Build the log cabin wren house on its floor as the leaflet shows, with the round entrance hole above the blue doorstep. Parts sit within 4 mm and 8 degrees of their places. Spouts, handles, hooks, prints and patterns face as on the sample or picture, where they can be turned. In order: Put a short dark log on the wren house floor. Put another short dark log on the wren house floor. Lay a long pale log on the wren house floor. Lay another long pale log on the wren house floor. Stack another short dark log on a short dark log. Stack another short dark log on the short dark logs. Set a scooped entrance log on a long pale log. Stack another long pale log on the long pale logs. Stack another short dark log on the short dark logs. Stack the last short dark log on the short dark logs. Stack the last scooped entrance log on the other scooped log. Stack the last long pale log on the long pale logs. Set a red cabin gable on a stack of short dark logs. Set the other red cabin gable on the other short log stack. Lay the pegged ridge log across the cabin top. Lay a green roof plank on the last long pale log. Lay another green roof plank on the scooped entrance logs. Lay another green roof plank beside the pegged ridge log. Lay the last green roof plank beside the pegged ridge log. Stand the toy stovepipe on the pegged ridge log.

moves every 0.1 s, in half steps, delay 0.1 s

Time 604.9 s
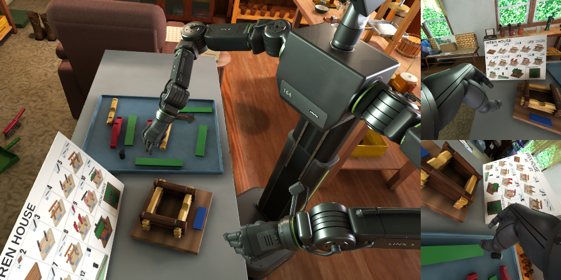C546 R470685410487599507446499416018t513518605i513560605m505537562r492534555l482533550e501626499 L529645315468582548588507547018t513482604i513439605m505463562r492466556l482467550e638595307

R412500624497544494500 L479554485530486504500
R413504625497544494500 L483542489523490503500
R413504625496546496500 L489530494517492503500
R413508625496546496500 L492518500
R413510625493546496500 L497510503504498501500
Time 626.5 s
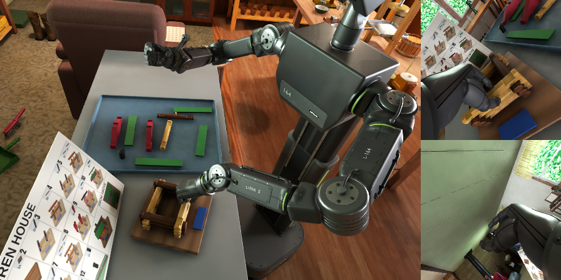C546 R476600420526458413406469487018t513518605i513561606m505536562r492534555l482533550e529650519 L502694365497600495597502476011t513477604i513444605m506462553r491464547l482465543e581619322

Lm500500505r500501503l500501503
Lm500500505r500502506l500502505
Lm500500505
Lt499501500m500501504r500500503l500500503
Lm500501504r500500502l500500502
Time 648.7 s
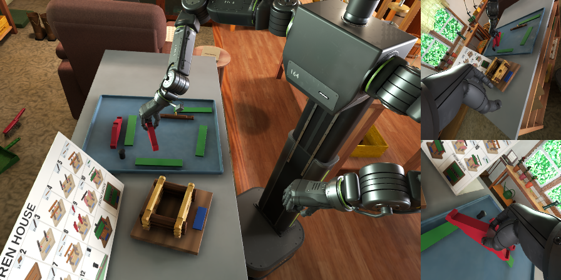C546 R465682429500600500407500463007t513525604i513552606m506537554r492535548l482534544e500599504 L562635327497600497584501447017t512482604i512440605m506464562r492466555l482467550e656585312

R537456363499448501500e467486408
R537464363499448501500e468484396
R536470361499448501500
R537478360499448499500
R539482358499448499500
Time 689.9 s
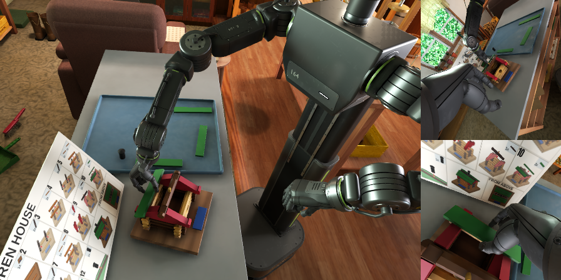C546 R473686367543586472415549520025t512514605i512564606m505538552r492535547l482535543e501607441 L562635327497600497584501447017t512482604i512440605m506464562r492466555l482467550e656584312

Rt500501500m500498506r500500504l500498504
Ri500499500m500499506l500499503
Rm500500505r500500502l500500502
Rl501500501
Rr500500502l500500501
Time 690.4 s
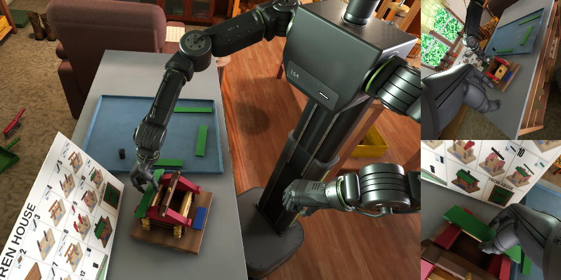C546 R473686367543586472415549520023t512515605i512565606m505536560r492535552l482533547e501607441 L562635327497600497584501447017t512482604i512440605m506464562r492466555l482467550e656584312

Rl500500501
Rr500500502l500500501
Rl500500501
Rr500500501l500500501
R504500504r500499501l500500502
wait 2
R503498506
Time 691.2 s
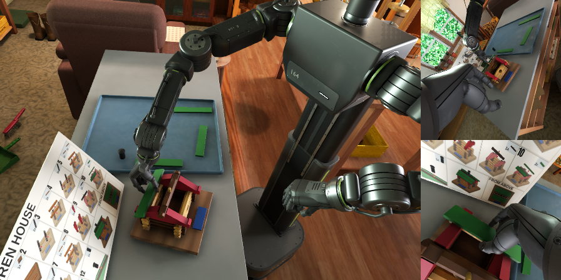C546 R473686367543586472415549520023t512515605i512564606m505536562r492534555l482533550e501607441 L562635327497600497584501447017t512482604i512440605m506464562r492466555l482467550e656584312

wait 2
R503500506
hold
R501494504
R501484504
R501474507501496501500
R502470516503490503500
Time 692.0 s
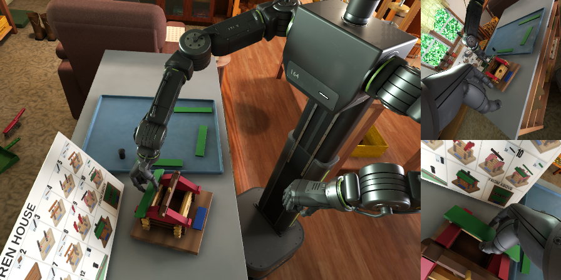C546 R473685367543586472415549520023t512515605i512564606m505536562r492534555l482533550e501606441 L562635327497600497584501447017t512482604i512440605m506464562r492466555l482467550e656584312

R502472524506480506500t500499500i500501500
R500476537507470507500
R500482545509462511500e486476526
R500490551510456513500e486478526
R500496551509454514500e487480527
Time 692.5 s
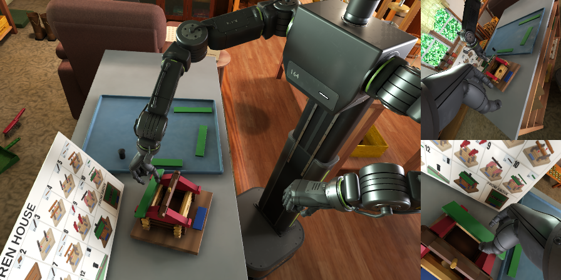C546 R473680372543589482411545508024t512514605i512565606m505536562r492534555l482533550e498602446 L562635327497600497584501447017t512482604i512440605m506464562r492466555l482467550e656584312

R500500551510452515500
R502502549507452516500
R503502548507452516500
R505506549507452516500
R505506547506452517500
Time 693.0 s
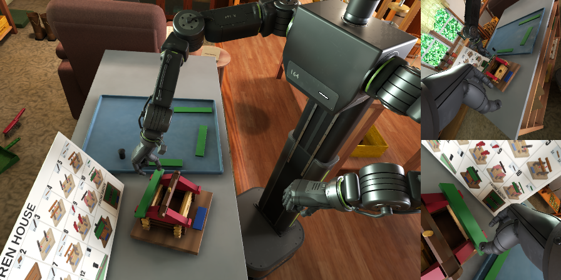C546 R472680381536593500408535481024t512514605i512565606m505536562r492534555l482533550e495598454 L562635327497600497584501447017t512482604i512440605m506464562r492466555l482467550e656585312

R505508547504452518500
R506510545502452518500
R506512545502452518500e495490531
R506512545500452517500
R506512545500452517500
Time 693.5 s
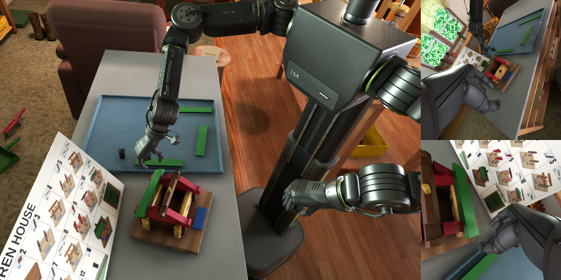C546 R472682390522597512415525454024t512514605i512565606m505536562r492534555l482533550e493596462 L562635327497600497584501447017t512482604i512440605m506464562r492466555l482467550e656585312

R506514545499452518500
R506516545497452517500
R506516545496452518500
R506518545494452517500
R506520545493452516500
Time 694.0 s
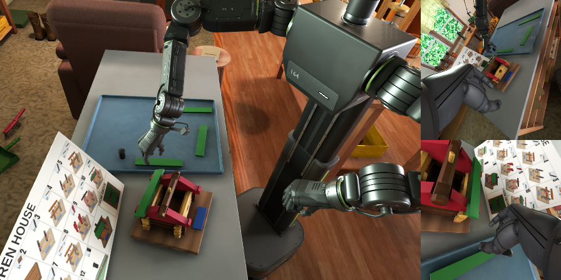C546 R473684398506599515432515429024t512514605i512565606m505536562r492534555l482533550e493595471 L562635327497600497584501447017t512482604i512440605m506464562r492466555l482467550e656585312

R509522545493452516500
R509524545490452516500e505508541
R509526545490452516500
R509528545489452514500
R507532544489452514500
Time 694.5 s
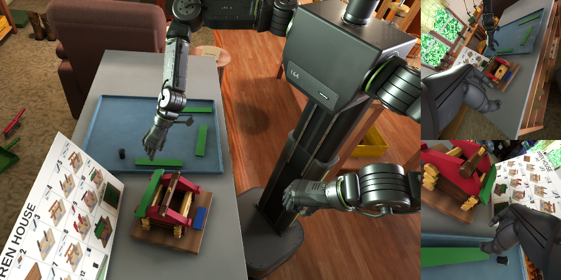C546 R473688406491599509457505410024t512514605i512565606m505536562r492534555l482533550e494597482 L562635327497600497584501447017t512482604i512440605m506464562r492466555l482467550e656585312

R507534544487452513500
R506538542487454513500
R506540540487454510500
R506540534489460509500
R504538527489464506500
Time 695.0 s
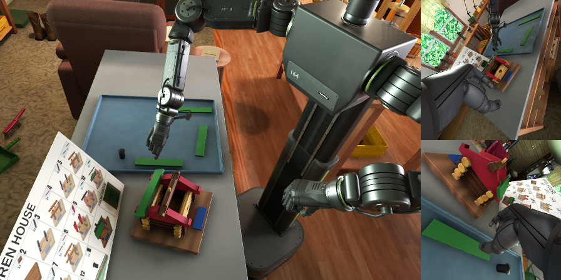C546 R474695412482598497486495401024t512514605i512565606m505536562r492534555l482533550e496601490 L562635327497600497584501447017t512482604i512440605m506464562r492466555l482467550e656585312

R504532521490472504500
R503526514493480504500
R504518510494488503500
hold
hold
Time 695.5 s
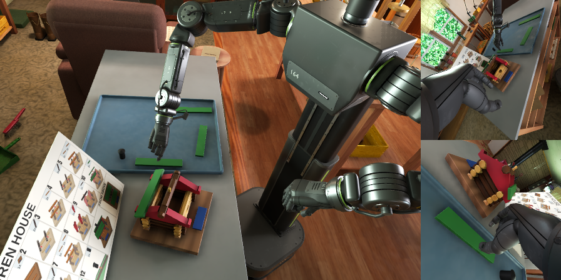C546 R474700415480597489503489401024t512514605i512565606m505536562r492534555l482533550e498606493 L562635327497600497584501447017t512482604i512440605m506464562r492466555l482467550e656585312

R500502503
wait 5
R501502501
hold
hold
R500512503
R501524504
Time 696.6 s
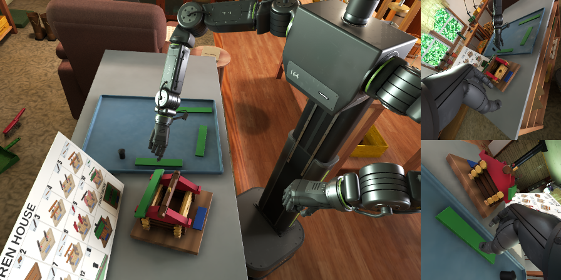C546 R474700415480597489503489401024t512514605i512565606m505536562r492534555l482533550e498607493 L562635327497600497584501447017t512482604i512440605m506464562r492466555l482467550e656585312

R501538504501498501500
R501546504
R501546504
R501542504
R503532503
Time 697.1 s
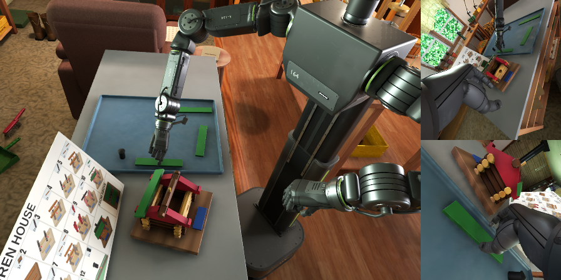C546 R474707415479597489504490401024t512514605i512565606m505536562r492534555l482533550e499611491 L562635327497600497584501447017t512482604i512440605m506464562r492466555l482467550e656585312

R501522504
R501514504
R500508506503500500500
R501506507506500500500
R501506507511500500500t501499500i500500499
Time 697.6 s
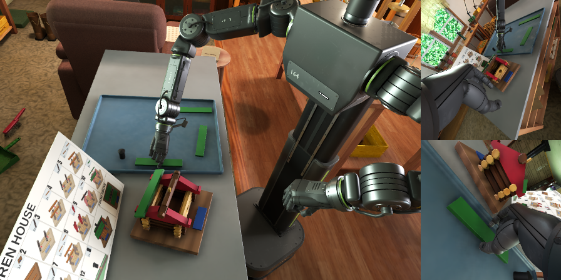C546 R474710415479597490504490401024t512515604i512565606m505536562r492534555l482533550e500615490 L562635327497600497584501447017t512482604i512440605m506464562r492466555l482467550e656585312

R501508504514500500500
R500508503517500500500
Rt502497500
Rt502496500
R500504506t502496500
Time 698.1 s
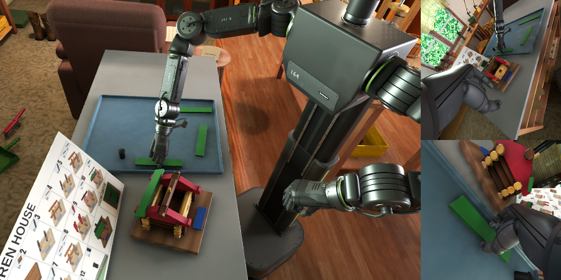C546 R474711416479598498504499400022t512516604i512565605m505536562r492534555l482533550e497611485 L562635327497600497584501447017t512482604i512440605m506464562r492466555l482467550e656585312

Rt502495501
hold
Rt501501501i500497501
Rt500504500i500495500
Rt500505500i500495500
Ri500494500
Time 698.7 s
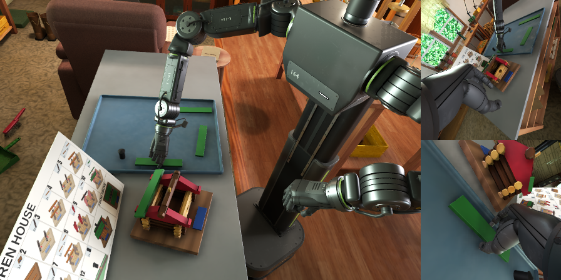C546 R474711416479598499504500400023t512514605i512564606m505536562r492534555l482533550e497610484 L562635327497600497584501447017t512482604i512440605m506464562r492466555l482467550e656585312

R500504503500500500500t500505500i500495500
Rt501505500i501495500
Rt501501500i501498500
Rt501506499i501493499m500500499r500500499l501500499
Rt501510498i501489498m500500497r500500497l501500498
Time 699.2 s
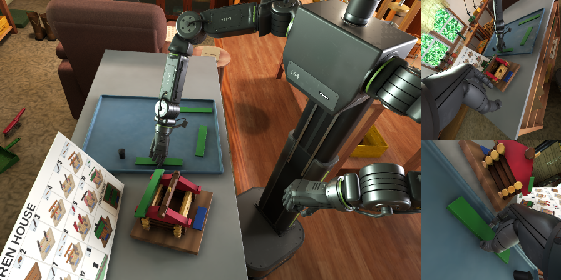C546 R474711416479598499504500400019t512517605i513560606m505536562r492534555l482533550e497610484 L562635327497600497584501447017t512482604i512440605m506464562r492466555l482467550e656585312

hold
R500502506t501510498i502489497m500500497l501500498
R500492506m500500497r500500498l500500498
R501478504501500501500r500500498
R504454499504494504500t501508498i501491498m500500497r500500498l500500498
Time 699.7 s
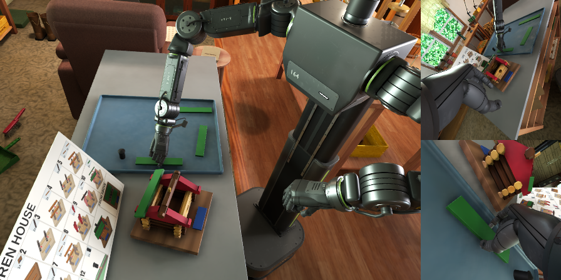C546 R474710416479598499504500400017t512518605i513559605m506536557r492534552l482533547e497609484 L562635327498600497584501447017t512482604i512440605m506464562r492466555l482467550e656585312

R506436494507488507500t501506499i500494499r500500498
R507430493510484507500i500495499m500501499r499501499l500501499
R508434491510482507500i500494499
R508440491510484507500t500508499i500492499
R507444490510484507500t500509499i501491499r500501499
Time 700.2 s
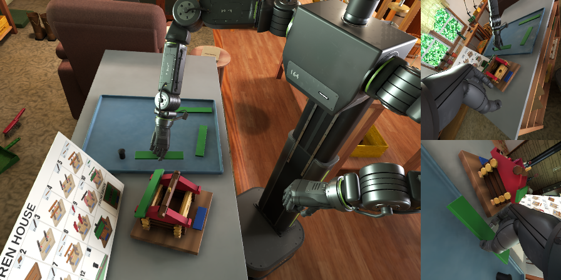C546 R475699414475597502512505401018t513518604i513559605m506537555r491534550l482534545e494598483 L562635327497600497584501447017t512482604i512440605m506464562r492466555l482467550e656585312

R508442489510484507500m500500499l500501499
R511436483514480508500e496438468
R515428479516476510500r500501499e498438470
R521420473518472510500t500506499i500494499e500438469
R531410460523464511500m500500501r500500501l500499501e503432460
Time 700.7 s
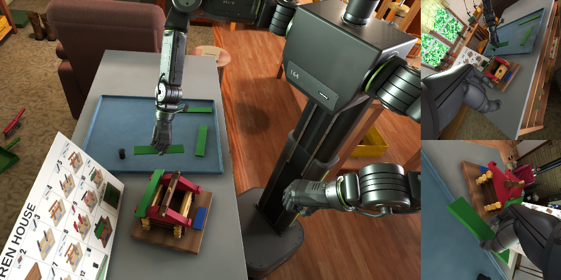C546 R476687411468595506523513404018t512518605i513559606m506537555r492535549l482535544e493586478 L562635327498600497584501447017t512482604i512440605m506464562r492466555l482467550e656585312

R539408449524460513500m500500502e503444460
R545410437526456514500e503462458
R550416429527454513500t500507498i501492498e501484456
R552426422526454511500t500506499i501493499e500504446
R553438415524454510500i501494499e500516429
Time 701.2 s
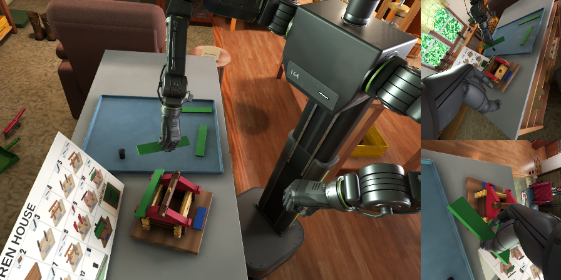C546 R482670400458590511545531416018t512518605i512559606m506537556r492535550l482534545e493576473 L562635327497600497584501447017t512482604i512440605m506464562r492466555l482467550e656585312

R555454408523452508500
R556470403520452508500
R559490401517450506500t500507499i501492498
R559506401516450504500t500508499
R559528403513448504500t500509498i501491498m500500499r500500499l501500499
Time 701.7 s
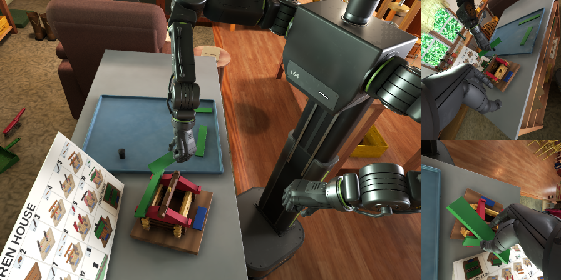C546 R492662382450586509566545440018t512517605i512559606m506537556r492535550l482534545e494578458 L562635327498600497584501447017t512482604i512440605m506464562r492466555l482467550e656584312

R555544408511448503500t501511498i502490498m500500498r500500498e537552380
R550562418509450503500l500501498
R543574430506452503500m500500498r500501498
R535578447501458501500m500501498
R525574463501464501500
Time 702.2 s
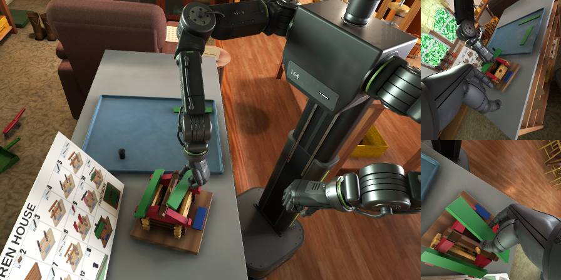C546 R502673363447585497581550471018t512518605i513559606m506537554r492536548l482535543e501589435 L562635327497600497585501447017t512482604i512440605m506464562r492466555l482467550e656584312

R515560479500474500500
R510546490499482501500
R506528497499490501500
Rt501507499i500493499
Rt501505499i500495499m500499502r500499501l501500501
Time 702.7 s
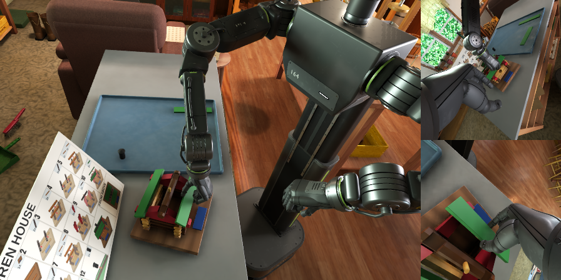C546 R504682359448585491584550481018t512518605i513559606m506538553r492536547l482535543e504597432 L562635327497600497584501447017t512482604i512440605m506464562r492466555l482467550e656584312

Ri500494499m500499503r500499502l501499502
hold
Rm500500502r500500502
hold
hold
hold
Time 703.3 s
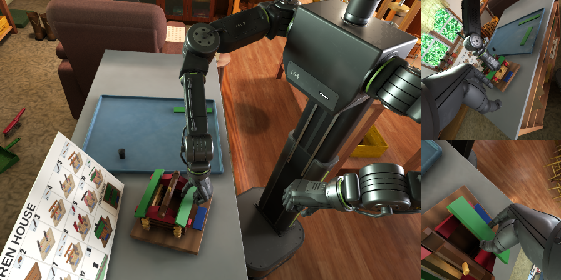C546 R504682359447584490584550481018t512517604i512559606m506537556r492535550l482534545e504597431 L562635327497600497584501447017t512482604i512440605m506464562r492466555l482467550e656584312

R500498506
hold
hold
R501500504
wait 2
R503504506500500497500
R503508506499498493500
R503512506
R503514506497498492500
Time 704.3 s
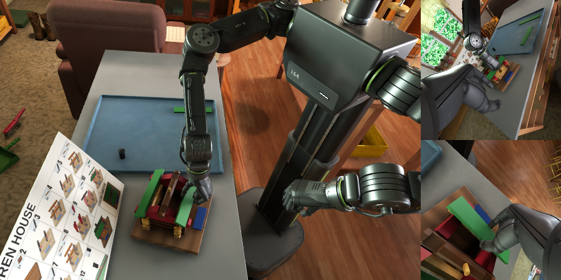C546 R504683360449585490585549481018t512517604i512559606m506537556r492535550l482534545e504597432 L562635327497600497584501447017t512482604i512440605m506464562r492466555l482467550e656584312

R503514506
R501514504
R501514504
R503512503
R503508503500500500500
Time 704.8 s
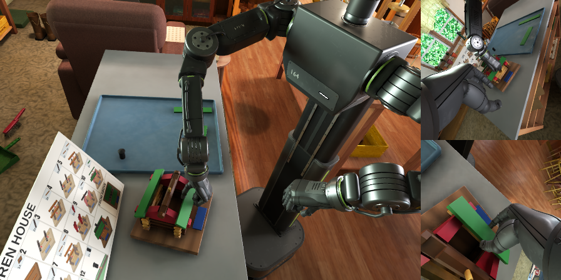C546 R504685360452587489587546481018t512517604i512559606m506537556r492535550l482534545e504600432 L562635327497600497584501447017t512482604i512440605m506464562r492466555l482467550e656584312

Rt500504499i501495499
Rt500501500i500498500
Rt500499500i500501500
Rt500499500i500502500
Rt500498500i500502500
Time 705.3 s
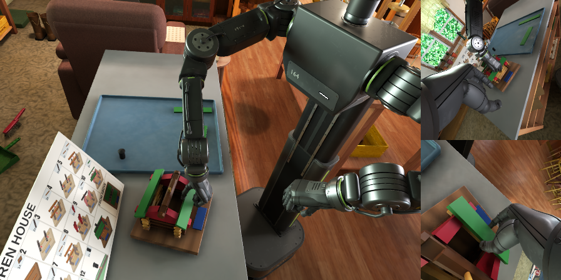C546 R505686360452587489587546482020t512516604i512560606m506537556r492535550l482534545e504601432 L562635327497600497584501447017t512482604i512440605m506464562r492466555l482467550e656584312

Rt500497500i500502500
Ri500503500
Rt500499500
Ri500503500m500500501r500500501l500500501
Ri500501500m500499504r500499503
Rr500499504l500500501
Rm500500504r500499503l500500501
